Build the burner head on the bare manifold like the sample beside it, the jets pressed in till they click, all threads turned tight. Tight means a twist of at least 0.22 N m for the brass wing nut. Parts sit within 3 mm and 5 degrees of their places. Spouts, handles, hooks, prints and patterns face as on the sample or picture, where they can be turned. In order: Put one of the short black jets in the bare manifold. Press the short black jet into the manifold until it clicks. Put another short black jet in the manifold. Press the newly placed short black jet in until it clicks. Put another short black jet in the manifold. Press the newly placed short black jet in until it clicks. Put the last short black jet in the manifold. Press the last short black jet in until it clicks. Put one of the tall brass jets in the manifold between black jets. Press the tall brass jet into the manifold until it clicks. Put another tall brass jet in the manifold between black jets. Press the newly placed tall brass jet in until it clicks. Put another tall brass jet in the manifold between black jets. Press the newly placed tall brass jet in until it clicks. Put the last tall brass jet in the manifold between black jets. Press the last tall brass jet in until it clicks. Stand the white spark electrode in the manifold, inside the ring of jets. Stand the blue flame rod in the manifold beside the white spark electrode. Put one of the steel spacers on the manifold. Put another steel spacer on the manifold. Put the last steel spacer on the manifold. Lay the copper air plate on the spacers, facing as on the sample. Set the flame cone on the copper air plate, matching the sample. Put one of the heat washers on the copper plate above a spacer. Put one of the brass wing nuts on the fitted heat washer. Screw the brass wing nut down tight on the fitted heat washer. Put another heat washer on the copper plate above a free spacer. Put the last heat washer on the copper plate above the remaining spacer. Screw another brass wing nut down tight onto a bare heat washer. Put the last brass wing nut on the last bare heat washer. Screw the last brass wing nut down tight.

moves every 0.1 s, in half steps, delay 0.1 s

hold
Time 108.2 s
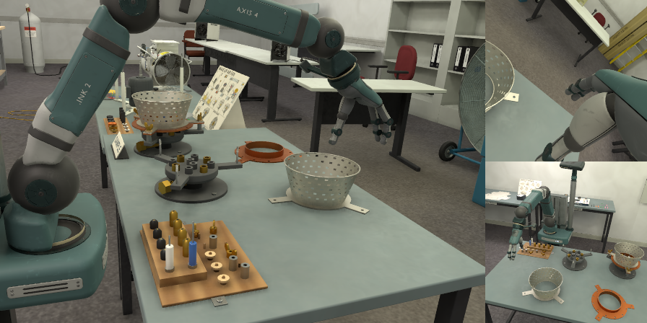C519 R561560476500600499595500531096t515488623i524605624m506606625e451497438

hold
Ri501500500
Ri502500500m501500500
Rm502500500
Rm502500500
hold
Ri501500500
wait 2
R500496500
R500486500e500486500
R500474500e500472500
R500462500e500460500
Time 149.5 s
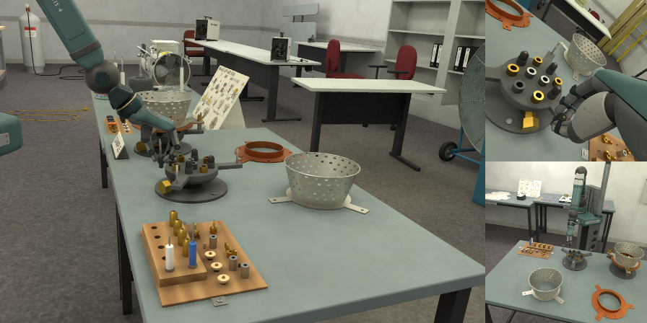C519 R450585511503599511597495524010t515535624i524559625m507560625e375463478

R515500588501486502500
R509500563500490500500
R505500534502494499500t501515496i499493498m499492497
R501500514t501512496i499494498m499493497
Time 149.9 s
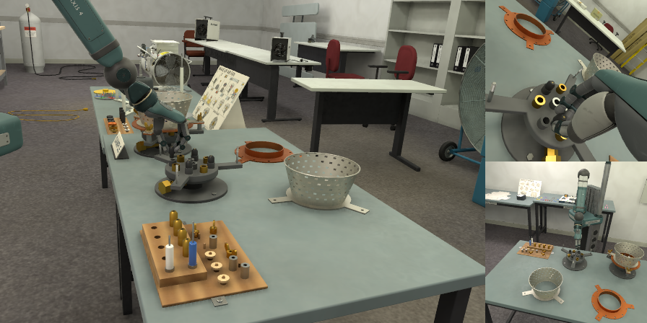C519 R453585527501599511594495533010t515535624i524559625m507560625e377466484

hold
Rt501512496m500493497
hold
R497504500499494496500
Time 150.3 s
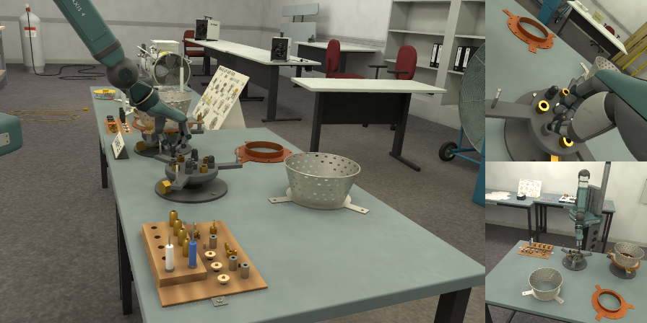C519 R453585528502599511594495533010t515535624i524559625m506560625e377466484

R496510501496490491500
R496516501
R498520501499496498500
R500520500
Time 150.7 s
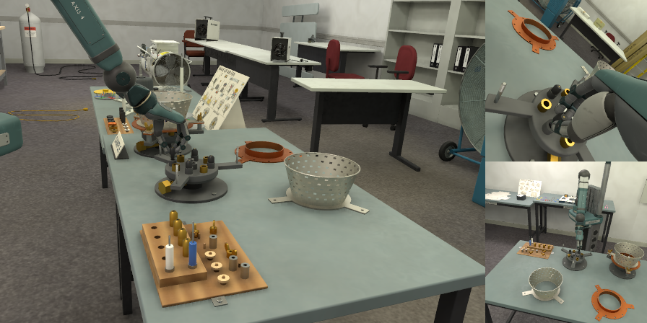C519 R453588528505599510592492538010t515535624i524559625m506560625e378468485

R500518500500500500500
R500512500
hold
R499502498t501513496
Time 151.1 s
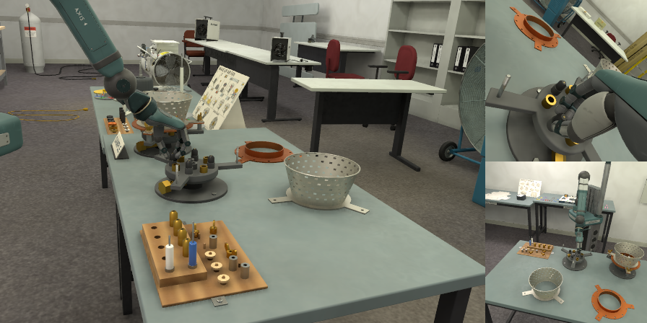C519 R453591528505599510592492538010t515535624i524559625m506560625e380469486

Rt501515495i498493497m500492496
Rt501512496i499494498m500493497
R500504500t500504499i500498499m500498499
Rt500499500i500501500m500501500
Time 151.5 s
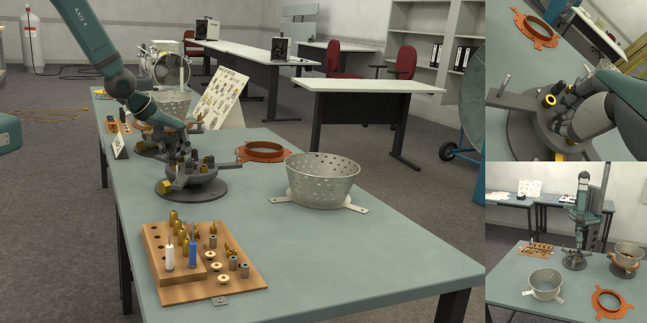C519 R453591528505599509592492538010t515535624i524559625m506560625e380469486

R500502500t500497500i500503500m500503500
R500498500t500495500i500505500m500505500
R502484499t500487500i500513500m500513500
R506470501499498498500t500489500i500510500m500510500
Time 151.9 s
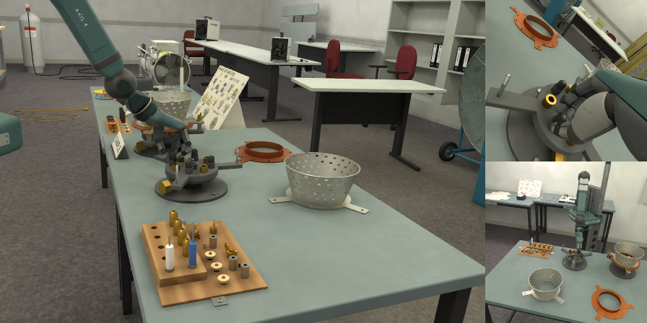C519 R453591528505599509592492538019t515530624i524563625m506565625e379469486

R520468507495494496500t500493500m500505500
R531476512492490496500
R531488512492490496500
R523498508495494496500
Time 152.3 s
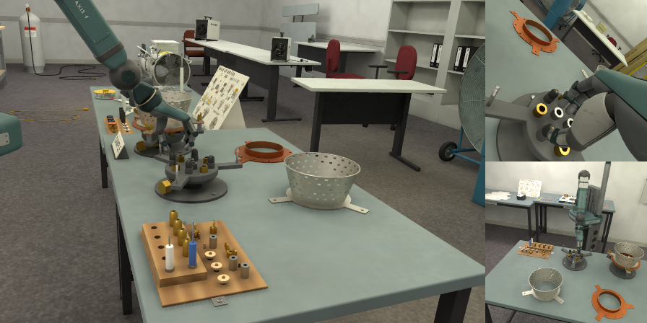C519 R458585530507600506590491543036t515521624i524572625m506572625e379468485

R510512503
R503524500
R500526500
R500532500
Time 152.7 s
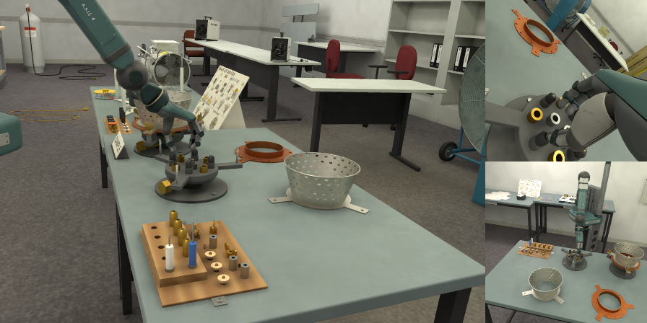C519 R460586530508600504589491545036t515521624i524572625m506572625e381470486

hold
hold
R502530499
Rt502500501
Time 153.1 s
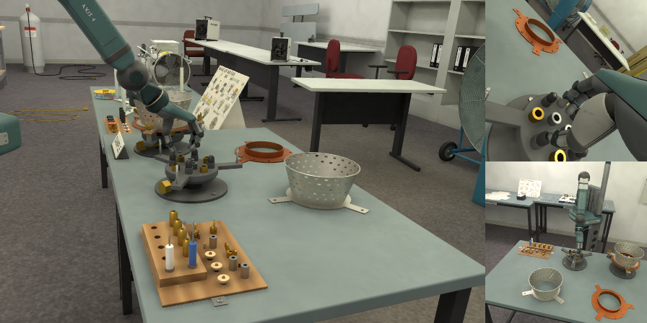C519 R460587531507600504589492545036t514522623i524572625m506572625e381470486

R502526499
R502508499t502500502
R502490493
R503480470500504497500
R503476443500510497500
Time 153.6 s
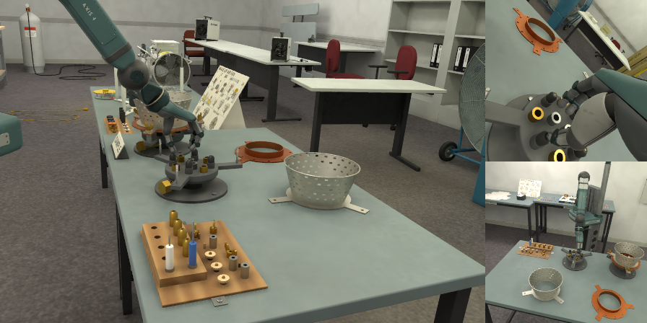C519 R460585530507600504589492544036t516521625i524572625m506572625e379469485

R504488418502516499500t500500499
R506504401500520500500t499500499
R508512392498520501500
R507516391498520501500
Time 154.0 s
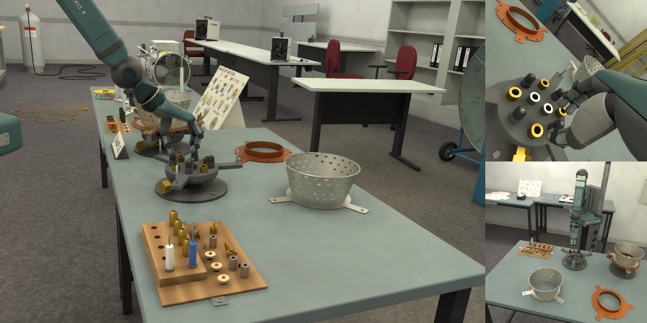C519 R461584512508600503594492533036t515522625i524572625m506572625e378466477

R507520391498522501500
R507522391498522501500
R508524390498522501500
R507524388498524501500
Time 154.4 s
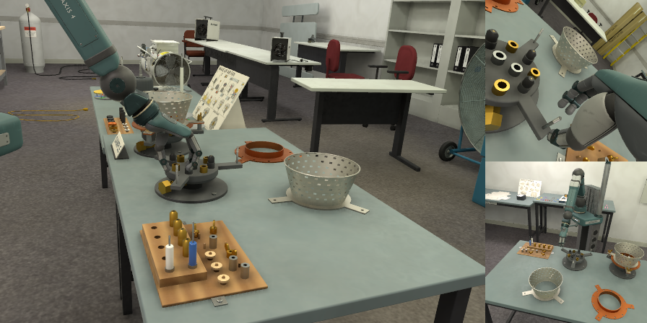C519 R462588492507600502598493520036t515521624i524572625m506572625e380466471

R507522391500524500500
R506520396498522501500
R504516415498516501500
R504512438498512501500
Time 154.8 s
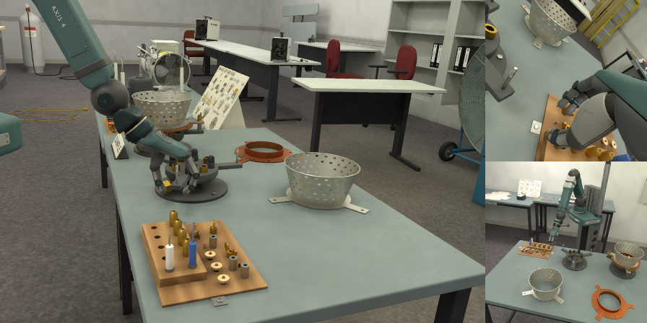C519 R463593468506600500600494502036t515521624i524572625m506572625e384468462

R502506466
R501502484
hold
hold
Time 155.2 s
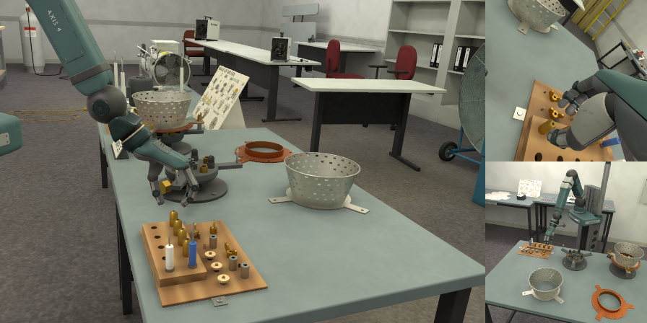C519 R464594462506600500600494498036t515521624i524572625m506572625e385469460

R500520500t500505500i500496500m500495500
R500538500
R500542500t500505500m500495500
R500534500t500504500i500496500m500495500
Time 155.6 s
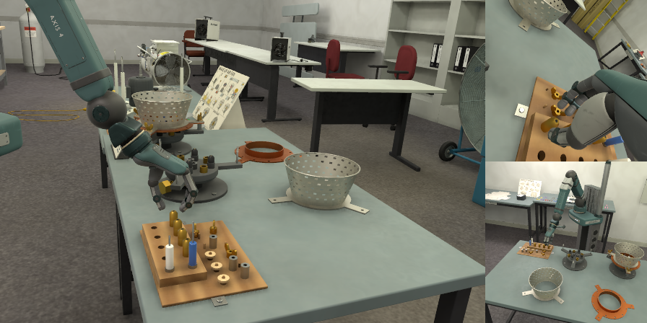C519 R464599462506600499600494498028t515526624i524569625m506568625e389472460

R498520501t500504500m500495500
Rt500504500i500496500m500495500
R500500500t500504500i500496500m500495500
Rt500504500i500496500m500495500
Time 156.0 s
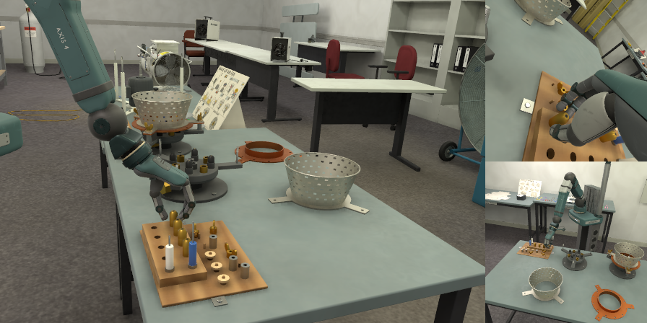C519 R464603462506600500600494498018t515530624i524565625m506562625e391474460

Rt500504500i500496500m500495500
Rt500499500i500496500m501500500
Rt500499500i500496501m500501500
Ri500496500
